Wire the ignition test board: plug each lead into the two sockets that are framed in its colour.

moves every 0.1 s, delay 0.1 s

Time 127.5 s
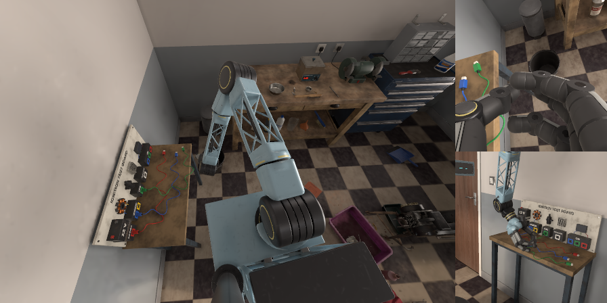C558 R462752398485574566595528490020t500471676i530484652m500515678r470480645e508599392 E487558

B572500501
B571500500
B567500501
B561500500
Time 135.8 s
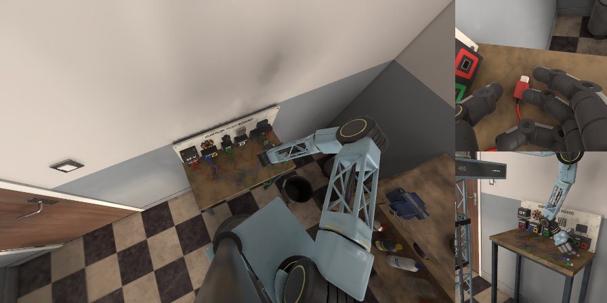C566 R579775383537573557560528425028t500446676i530510678m500497668r470475619e613626323 E556566

R500506500
hold
hold
hold
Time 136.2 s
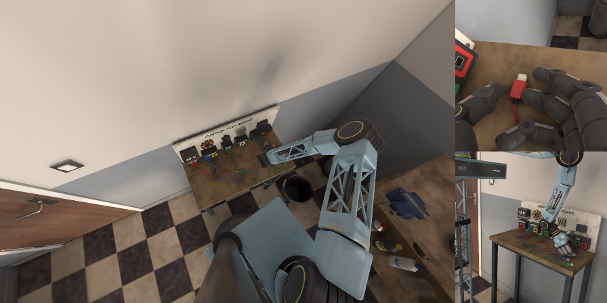C566 R579777383537573557560528425028t500446676i530510678m500497668r470475619e612629323 E556566

R500501499
R500502499
R500503499
R500503500e496501502
R500504500
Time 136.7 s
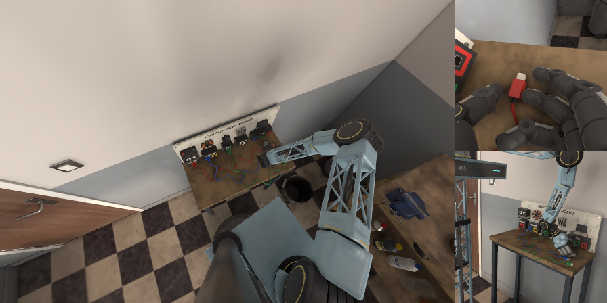C566 R579778383537573557560528425027t500446676i530510678m500497668r470475619e612630323 E556566

R500500500
Rm500500501
R500499500m500501501
hold
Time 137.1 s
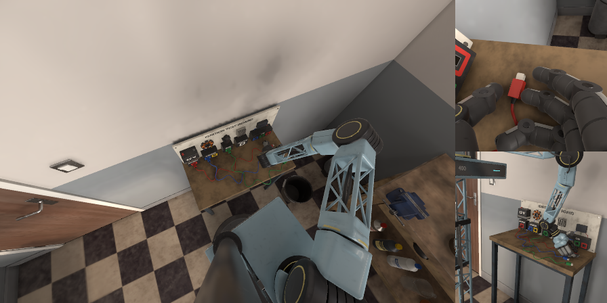C566 R579779383537573557560528425027t500446676i530510678m500496667r470475619e611630324 E556566

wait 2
R500501500
hold
R500501500
Rm500501500
hold
Rm500502501
Rt500512500
Rt500524501m500502502r500500499
Rm500503503
Rt500522500r500501499
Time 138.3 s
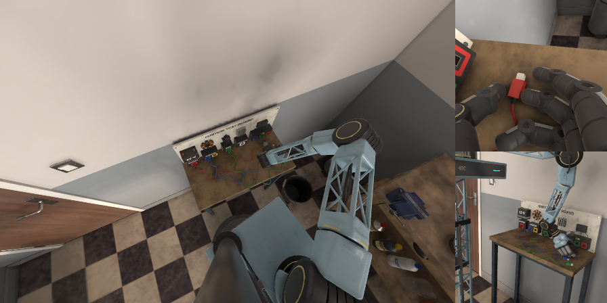C566 R579779383537573557560528425018t500454677i530510678m500496667r470475619e611630324 E556566

Rt500522499m500502503
Rt500524497m500500501r500500501
Rt500522497m500497500
R502504499499500500500m500492497
